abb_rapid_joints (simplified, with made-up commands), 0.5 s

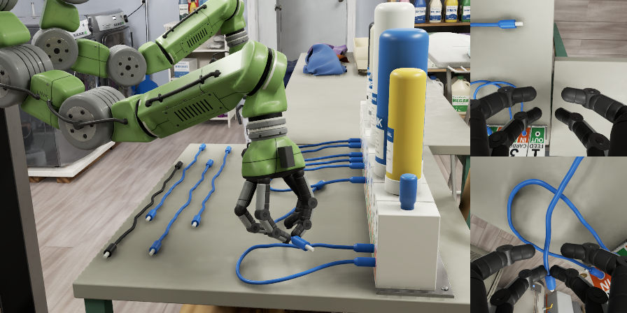R joints 10 20 34 59 125 126 85, 626 -342 74, 17 -22 -96, 79 61 0, 27, tips 18 -21 130, 18 21 130, -18 9 143, -18 -9 144. L joints 32 -20 80 62 60 -135 -67, 483 398 134, 30 0 -96, 0 100 0, 26, tips 18 21 131, 18 -21 130, -18 -16 146, -18 16 146. Torso joints 673. Base. Camera 709 -1188 463, -17 94 -29, 98 17 -4
T_ROB_R: MoveAbsJ [10.2,19.8,34.2,59.0,125.1,125.6,84.9], v10, fine, tool0;
T_ROB_R: g_MoveTo 26.5;
T_ROB_R: Set_thumb [18.4,-21.5,130.4];
T_ROB_R: Set_index [18.4,21.1,130.4];
T_ROB_R: Set_middle [-18.4,8.6,143.4];
T_ROB_R: Set_ring [-18.4,-9.5,143.8];
T_ROB_L: MoveAbsJ [31.6,-20.5,79.9,62.1,60.1,-135.3,-67.2], v10, fine, tool0;
T_ROB_L: g_MoveTo 26.2;
T_ROB_L: Set_thumb [18.4,21.0,130.7];
T_ROB_L: Set_index [18.4,-21.2,130.5];
T_ROB_L: Set_middle [-18.4,-16.1,146.4];
T_ROB_L: Set_ring [-18.4,16.5,146.3];
Set_torso [672.8];
Set_base [0.0,0.0,0.0];

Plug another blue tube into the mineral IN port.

T_ROB_R: MoveAbsJ [29.7,24.0,33.0,53.5,144.1,116.5,40.6], v300, fine, tool0;
T_ROB_R: g_MoveTo 26.3;
T_ROB_R: Set_thumb [18.4,-20.8,130.6];
T_ROB_R: Set_index [18.4,21.4,131.1];
T_ROB_R: Set_middle [-18.4,-10.3,132.5];
T_ROB_R: Set_ring [-18.4,5.5,136.6];
T_ROB_L: MoveAbsJ [31.5,-20.5,79.8,62.1,60.0,-135.3,-67.2], v10, fine, tool0;
T_ROB_L: g_MoveTo 26.1;
T_ROB_L: Set_thumb [18.4,21.2,131.0];
T_ROB_L: Set_index [18.4,-20.8,130.5];
T_ROB_L: Set_middle [-18.4,-16.3,146.1];
T_ROB_L: Set_ring [-18.4,16.8,146.4];
